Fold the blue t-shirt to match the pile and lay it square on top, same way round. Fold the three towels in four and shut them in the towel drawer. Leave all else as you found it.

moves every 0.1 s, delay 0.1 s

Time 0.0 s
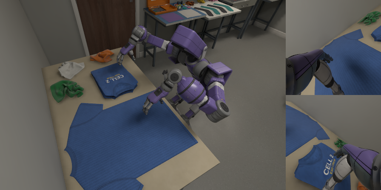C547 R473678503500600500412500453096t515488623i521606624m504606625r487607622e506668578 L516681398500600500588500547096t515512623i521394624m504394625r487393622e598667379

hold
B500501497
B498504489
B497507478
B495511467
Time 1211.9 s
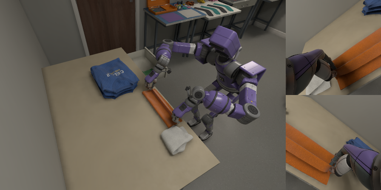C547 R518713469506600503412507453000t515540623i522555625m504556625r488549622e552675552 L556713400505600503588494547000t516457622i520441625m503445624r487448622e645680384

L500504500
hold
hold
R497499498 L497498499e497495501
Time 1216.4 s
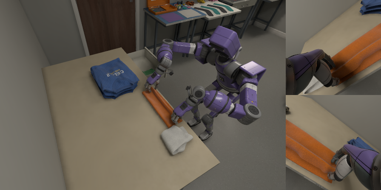C547 R522716468505600502412505453034t515524624i521571625m504574625r488573622e553675553 L558716403505600502588495548036t515479624i521428625m504427625r487427622e646680384

L500500500
hold
Rt500502500i500498500m500498500r500497500 Lt500497500i500502500m500502500r500503500
Rt500503500m500499500 Lm500501500
Rt501508499i500496499m500498500 Lt501492499i500505499m500502500
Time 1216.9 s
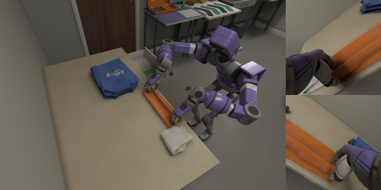C547 R522716468505600502412505453035t515522624i521572625m504572625r488573622e553675553 L558716403505600502588495548035t515478624i521428625m504428625r487427622e646680384

Rt500501500i500499500m500500501 Lt500499500i500501500m501500500
Rt500503499i500497500m500498500r500495500 Lt500496500i500503500m500502500r500502500
Rt499499501i500500501m500498500r500498500 Lt499501500i500501500
Rt500501500m500499500r500496500 Lt500499500i500501500m500501500
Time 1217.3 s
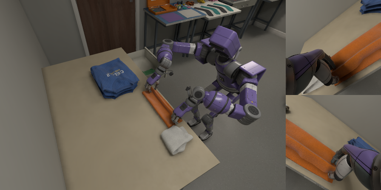C547 R522716468505600502412505453027t515527624i521568625m504570625r488568622e553675553 L558716403505600502588495548027t515473624i521432625m504430625r487431622e646680384

Rt500505499i500497499m500498499r500497500 Lt500495499i500503500m500502500
Rt500502500i500497500m500496500r500499500 Lt500499500i500502500m500504500r500503500
Rt500502500i500497500m500499500r500497500 Lt500498500m500501500
Rt500498501m500499501r500501500 Lt500501501m500501500
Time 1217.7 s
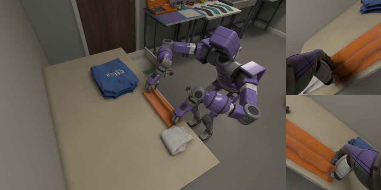C547 R522716468505600502412505453022t515530624i521566625m504568625r488565622e553675553 L558716403505600502588495548022t515470624i521434625m504432625r487432622e646680384

Rt500501500m500499500r500498500 Li500501500r500504500
Ri500498500m500497500r500499500 Lt500495499i500503500m500502500r500505500
Rm500499500r500496500 Lt500498500i500502500m500504500r500501500
Rt500506499i500496499m500498499r500496500 Lt500497499m500501500r500502500
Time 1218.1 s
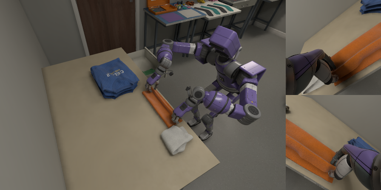C547 R522716468505600502412505453020t515530624i521564625m504565625r488563622e553675553 L558716403505600502588495548018t515469624i521436625m504434625r487438622e646680384

Rt500501500i500499500m500499500r500499500 Lt500494498i500503499m500501499r500502500
Rt500503499i500497499m500498499r500497500 Lt501489497i500505498m500502499
Rt500507498i500495499m500497499
Rt501509497m500497499
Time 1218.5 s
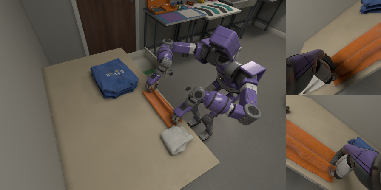C547 R522716468505600502412505453014t515533623i521561625m504564625r488560622e553675553 L558716403505600502588495548007t516461622i521440624m504436624r487440622e646680384

Rt501506498 Li500502500r500501500
Rt500504499i499497499m500498500r500499500
Lm500501500
Rr500499500 Lt500497499i500503499r500501500
Rt501504499i500496499m500499500r500499500
Lm500501500
Rm500499500r500499500
Rm500498500
Rt501505499i500496499r500499500 Lm500501500r500501500
hold
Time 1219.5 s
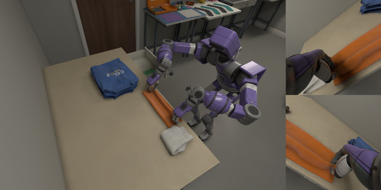C547 R522716468505600502412505453005t515539622i521558625m504560624r488556622e553675553 L558716403505600502588495548005t516460622i521441624m504438624r487441622e646680384

Ri500495499r500499500 Lt500496499
Rt500505498m500498499r500499500
Ri500494498r500499500
Rt500506498r500499500 Li499503500m500502500
hold
Lt500496499i500504499r500501500
R499498500 L499497499t500495499i500504499m500502499
R498494500 L498494499
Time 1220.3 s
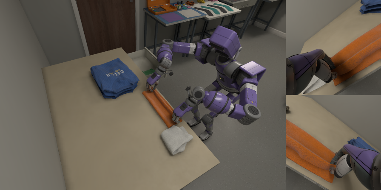C547 R522716468505600502412505453004t516539622i521558625m504559624r488555622e553675553 L558716403505600502588495548005t516460622i521442624m504439625r487443622e646680384

R497490499 L497490498i500504499r500501500
R497487499 L496488497t500494498
R496487498 L496486497i500505498r500501500
R495487498 L495486497m500502499
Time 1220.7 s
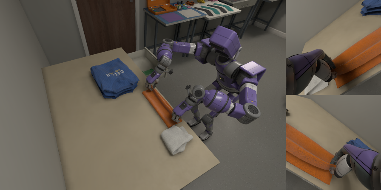C547 R520712467504600502412505453004t516539622i521558625m504559624r488555622e553674552 L557712402505600502588495548004t516459623i521441625m504439625r487444622e645679384

R494487498 L494486496
R494487498501500500500 L494488496
R495490498 L495490497
R496492498 L496492497
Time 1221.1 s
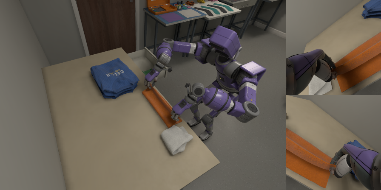C547 R518707467505600503412505453004t516539622i521558625m504559624r488555622e552671550 L555707401505600502588495548004t516459623i521441625m504439624r487444622e643677385

hold
hold
hold
hold
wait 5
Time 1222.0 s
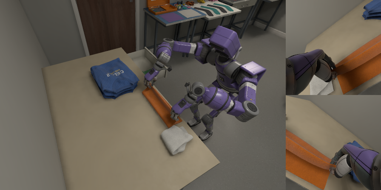C547 R517705466505600503412506453004t516539622i521558625m504559624r488555622e552671549 L554705400505600502588495548004t516459623i521441625m504439624r487444622e642676386

R501500500 L501500500
R501500501
R502500501 L502500501i500505499
Rt500502500i499497499m500499500r500502500 L502500501t500499500i500503500m500501500r500498500
R502500501t499495501i499503500m500504501r500507500 L502500501t499507501i500498500m500498500r500494500
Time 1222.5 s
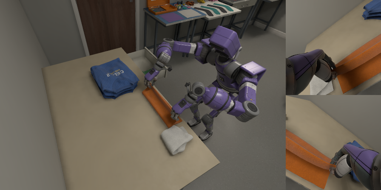C547 R518705466505600503412505453004t516539622i521558625m504559624r488555622e552671550 L554705400505600502588495548004t516459623i521441625m504439624r487444622e642676386

Rt499491502i500506501m500505501r500509500 Lt499510502i500495501m500497501r500492500
R501499501t499491502r500507500 L501500501t499509501i500495500
Rt500492501i500507500m500505500r500507500 L501499501t500509501i500494501m500495501r500494500
R501500500i500504500 Lt500505500i500496500m500496500
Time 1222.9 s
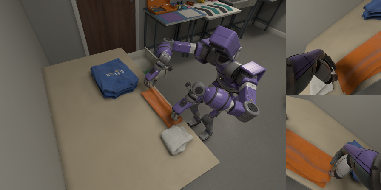C547 R518705467505600503412506453018t515530625i521563626m504564625r488564622e552671550 L555705401505600502588495548017t515469624i521437625m504437625r487436622e643676385

R501500500
hold
hold
Rt500497500i500503500m500503500r500503500 Lt500503500i500497500m500497500r500497500
Lt500504500r500496500
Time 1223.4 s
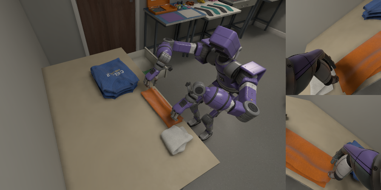C547 R519705467505600503412506453025t515527625i521567626m504567625r488568622e552671550 L555705401505600502588495548025t515473624i521433626m504433625r487433622e643676385

Rt500497500m500503500 L501500500t500503500i500497500
hold
Rt500497500i500503500m500503500r500503500 Lt500503500i500497500m500497500r500497500
R500499500t500496500i500504500m500503500 Lt500504500i500497500m500496500
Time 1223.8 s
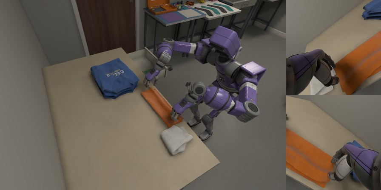C547 R519705467505600503412506453032t515524625i521570626m504570625r488571622e552671550 L555705401505600502588495548031t515476624i521430626m504430625r487429622e643676385

Rt500497500i500503500r500503500 Lt500503500m500497500
L500499500
Rt500497500i500502500m500503500r500503500 Lt500503500i500497500m500497500r500497500
R500499500t500497500i500503500m500504500r500503500 L499498500t500503500i500496500
